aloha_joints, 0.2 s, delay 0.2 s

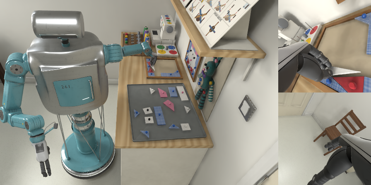R joints 12 26 -26 128 5 -88 36, 422 -185 46, 0 0 -100, 100 0 0, 96, tips 15 -12 123, 21 106 124, 4 106 125. L joints -50 2 95 87 37 -61 34, -277 652 55, 0 1 -100, 55 -84 -1, 6, tips 15 -34 125, 24 -54 125, 6 -57 126. Torso joints 311. Base. Camera 1007 38 986, -69 28 -67, 32 95 6
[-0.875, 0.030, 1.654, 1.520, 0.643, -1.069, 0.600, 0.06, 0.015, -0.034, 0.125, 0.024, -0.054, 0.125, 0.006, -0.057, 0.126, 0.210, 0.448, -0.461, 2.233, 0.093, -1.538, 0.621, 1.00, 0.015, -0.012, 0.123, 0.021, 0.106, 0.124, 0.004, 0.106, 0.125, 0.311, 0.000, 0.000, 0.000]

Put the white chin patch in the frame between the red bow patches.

[-0.860, 0.019, 1.638, 1.499, 0.657, -1.004, 0.547, 0.00, 0.015, -0.040, 0.123, 0.023, -0.052, 0.125, 0.006, -0.052, 0.124, 0.210, 0.448, -0.461, 2.233, 0.093, -1.537, 0.621, 1.00, 0.015, -0.012, 0.123, 0.021, 0.106, 0.124, 0.004, 0.106, 0.125, 0.311, 0.000, 0.000, 0.000]
